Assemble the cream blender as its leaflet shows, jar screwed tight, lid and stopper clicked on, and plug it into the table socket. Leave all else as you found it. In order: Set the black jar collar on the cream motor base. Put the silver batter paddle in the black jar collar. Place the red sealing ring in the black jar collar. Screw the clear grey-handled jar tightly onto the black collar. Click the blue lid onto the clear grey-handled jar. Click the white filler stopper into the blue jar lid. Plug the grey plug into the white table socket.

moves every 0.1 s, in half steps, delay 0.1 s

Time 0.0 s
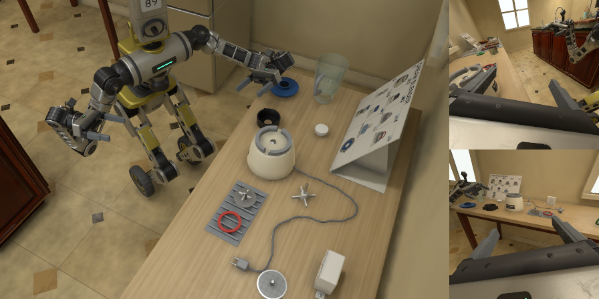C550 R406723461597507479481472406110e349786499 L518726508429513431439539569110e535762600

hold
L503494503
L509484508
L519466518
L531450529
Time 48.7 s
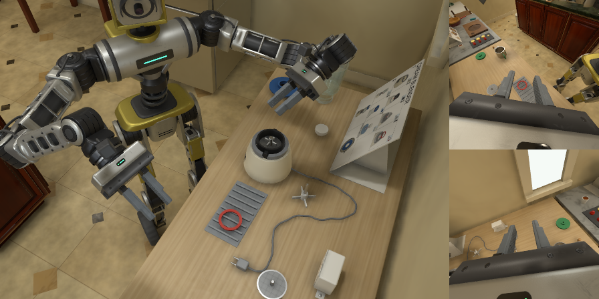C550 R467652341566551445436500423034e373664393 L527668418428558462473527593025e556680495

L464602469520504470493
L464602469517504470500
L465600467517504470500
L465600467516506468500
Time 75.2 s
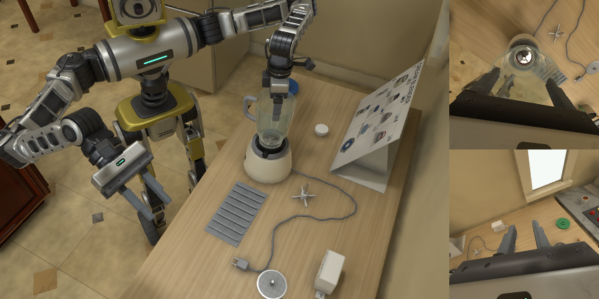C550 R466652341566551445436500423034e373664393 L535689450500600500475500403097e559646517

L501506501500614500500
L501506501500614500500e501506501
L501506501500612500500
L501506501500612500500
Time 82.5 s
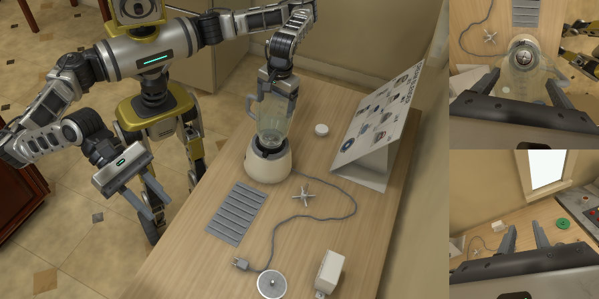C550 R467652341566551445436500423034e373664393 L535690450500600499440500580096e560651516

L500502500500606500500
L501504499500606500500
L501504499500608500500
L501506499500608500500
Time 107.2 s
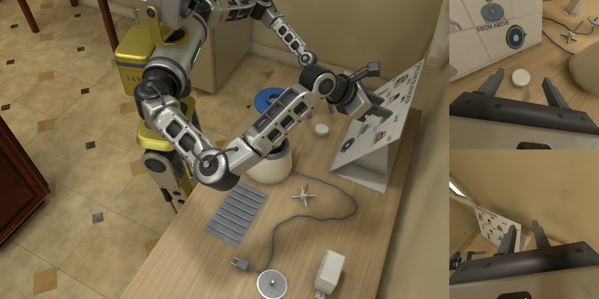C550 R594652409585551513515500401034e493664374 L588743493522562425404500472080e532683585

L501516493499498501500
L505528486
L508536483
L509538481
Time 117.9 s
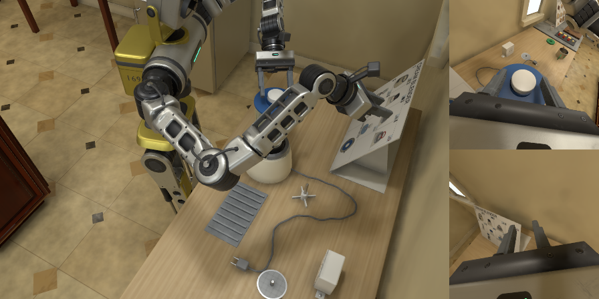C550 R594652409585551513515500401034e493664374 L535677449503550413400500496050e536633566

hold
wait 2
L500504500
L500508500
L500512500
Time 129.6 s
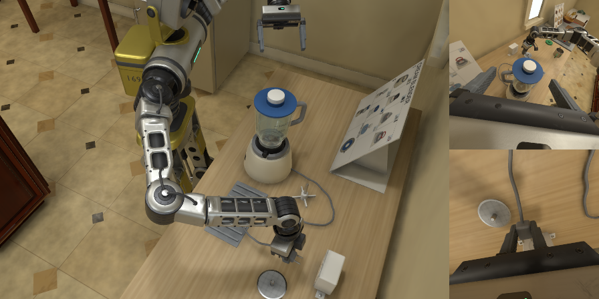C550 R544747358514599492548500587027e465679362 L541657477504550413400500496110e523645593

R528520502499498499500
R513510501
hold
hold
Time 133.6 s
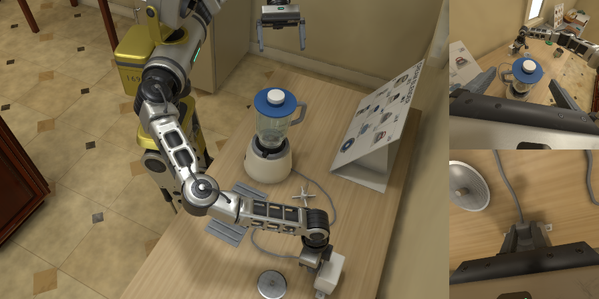C550 R559752353513599493547500588027e482684369 L541657477504550413400500496110e524645593

R499498501
hold
hold
hold
R500498500500500500523
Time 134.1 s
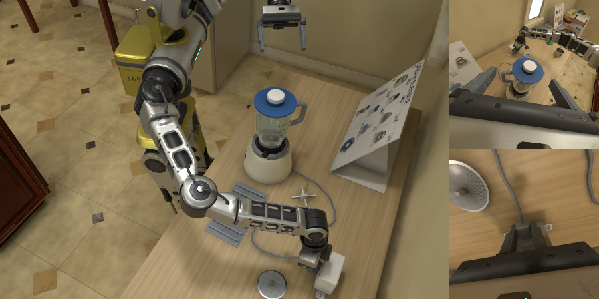C550 R559752353515599492548500588027e481684369 L541657477503550413400500496110e524645593

R500500500
hold
hold
hold
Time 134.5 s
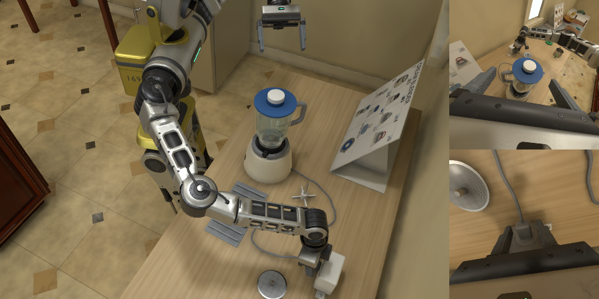C550 R559752353515599492548500588050e481684369 L541657477503550413400500496110e523645593

R500500500
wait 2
R500492500
R500482500
R499466499
R497452500
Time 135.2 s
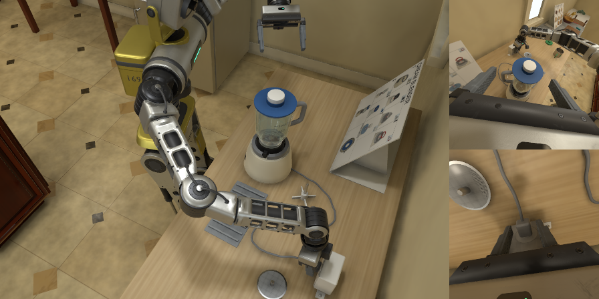C550 R559749353515599492548500588050e480682368 L541657477503550413400500496110e523645593

R487434502
R476424505
R463416507
R455416510501500501540
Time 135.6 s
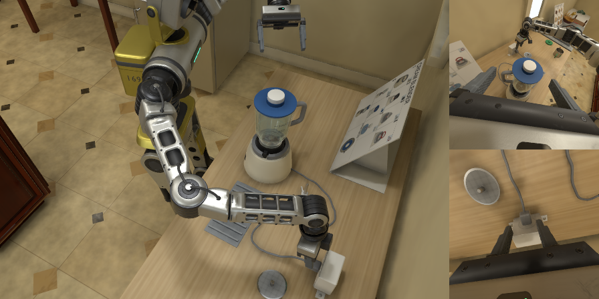C550 R554733353515599492548500588050e474676364 L541657477503550413400500496110e524645593

R454424511501500501540
R458436510500500500540
R469454507500500500524
R482472505
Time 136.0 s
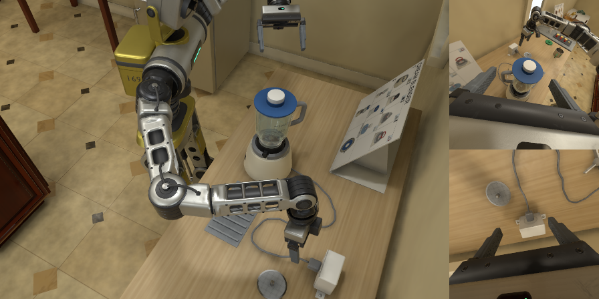C550 R545719355515599491548500588110e465672361 L541657477503550413400500496110e524645593

R493486502
R497496500
hold
hold
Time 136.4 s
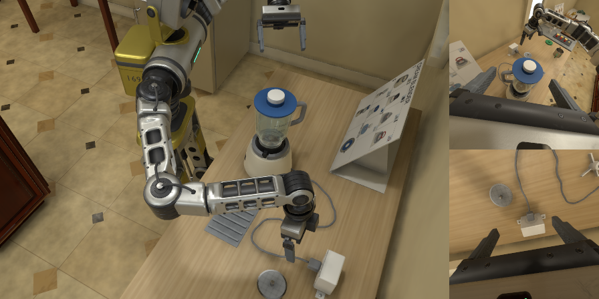C550 R544717356515599492548500588110e464671361 L541657477503550413400500496110e524645593

hold
hold
hold
hold
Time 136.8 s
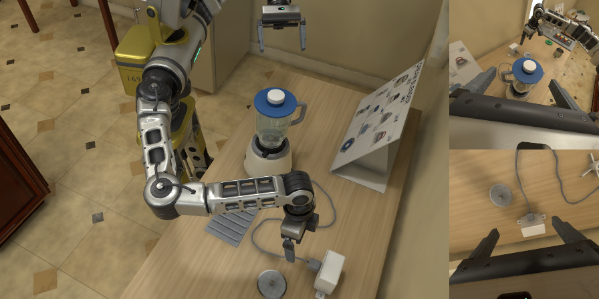C550 R544717356515599492548500588110e464671361 L541657477503550413400500496110e523645593

hold
hold
hold
hold
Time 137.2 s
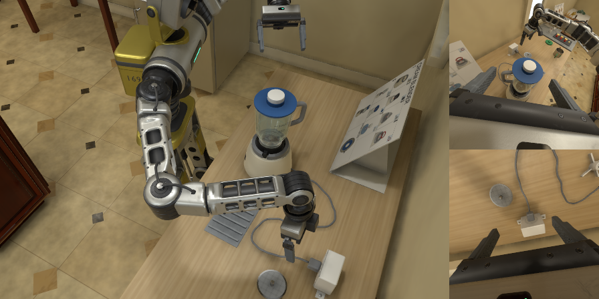C550 R544718356515599492548500588110e464671361 L541657477504550413400500496110e523645593

done
